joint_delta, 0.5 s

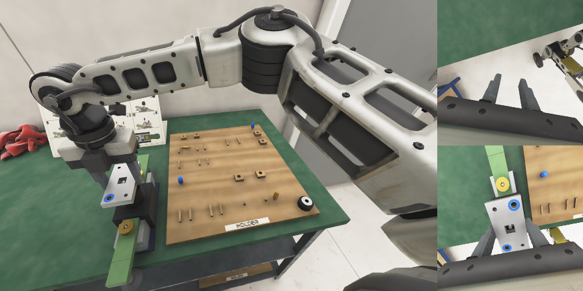R joints 106 -4 -103 77 -71 80 86, 416 92 955, 0 0 -100, -15 -99 0, 58. L joints 132 100 -115 120 -88 108 -16, 291 435 978, -1 0 -100, -62 -79 1, 36. Torso joints 376. Base. Head -20 40. Camera 120 -29 1258, 72 -26 -65, -34 -94 0

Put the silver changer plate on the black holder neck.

R494500495502495494501490 B500500500
